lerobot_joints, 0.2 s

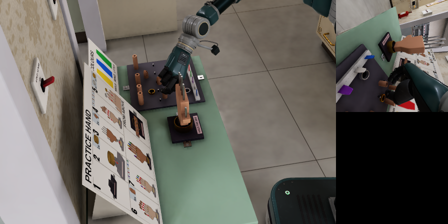R joints 89 54 -103 99 97 -27 -66, 618 -121 45, 62 0 -79, -1 100 -1, 22, tips 15 28 124, 23 65 125, 6 66 125, -10 40 66, -22 40 60. Torso joints 601. Base. Camera 527 902 905, 6 -72 -69, -100 -3 -6
{"j1.pos": 88.9, "j2.pos": 54.2, "j3.pos": -102.5, "j4.pos": 98.9, "j5.pos": 97.3, "j6.pos": -26.6, "j7.pos": -65.6, "grip.pos": 23, "thumb_x.pos": 15.3, "thumb_y.pos": 28.2, "thumb_z.pos": 124.5, "index_x.pos": 23.4, "index_y.pos": 65.3, "index_z.pos": 125.5, "middle_x.pos": 6.4, "middle_y.pos": 65.8, "middle_z.pos": 124.9, "ring_x.pos": -10.2, "ring_y.pos": 40.0, "ring_z.pos": 66.3, "little_x.pos": -21.7, "little_y.pos": 39.5, "little_z.pos": 59.7, "t1.pos": 600.5, "forward.pos": 0.0, "left.pos": 0.0, "turn_left.pos": 0.0}

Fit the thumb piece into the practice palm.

{"j1.pos": 88.5, "j2.pos": 54.1, "j3.pos": -102.8, "j4.pos": 99.0, "j5.pos": 96.4, "j6.pos": -25.7, "j7.pos": -64.9, "grip.pos": 24, "thumb_x.pos": 15.5, "thumb_y.pos": 28.1, "thumb_z.pos": 124.5, "index_x.pos": 23.4, "index_y.pos": 65.5, "index_z.pos": 125.5, "middle_x.pos": 6.5, "middle_y.pos": 66.0, "middle_z.pos": 124.8, "ring_x.pos": -9.8, "ring_y.pos": 40.0, "ring_z.pos": 66.2, "little_x.pos": -21.2, "little_y.pos": 39.7, "little_z.pos": 59.8, "t1.pos": 600.5, "forward.pos": 0.1, "left.pos": 0.1, "turn_left.pos": 0.0}
